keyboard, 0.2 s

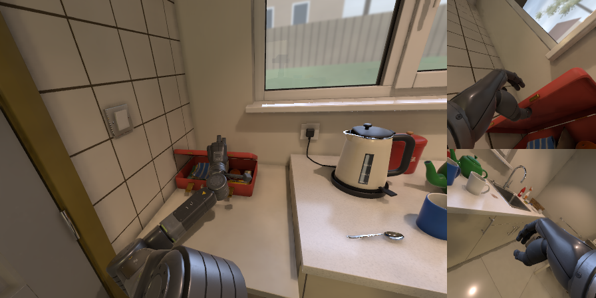R 457 344 -66, 40 91 15, 85 -43 31, 20, tips 15 29 124, 23 64 125, 6 65 125, -10 40 66, -21 39 60. L -31 323 722, 1 30 95, -1 95 -30, 52, tips 15 -13 125, 23 -79 125, 6 -79 125, -10 -40 66, -22 -39 59. Base. Head 76 23. Camera 1368, -3 41 91, 100 8 0

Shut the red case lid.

R> x1 L> a2 f8 s2 k3 q1 x2
